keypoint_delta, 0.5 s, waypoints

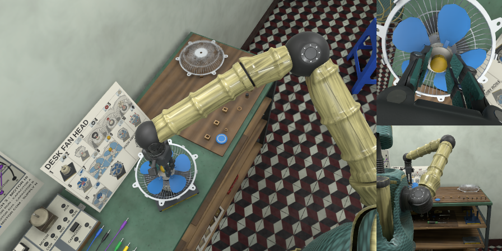R -197 1024 456, 0 100 1, -91 0 41, 37. Base. Camera 1201, -9 85 52, 99 11 0

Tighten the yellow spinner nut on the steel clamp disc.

R501500501481501547516501451 B500500500
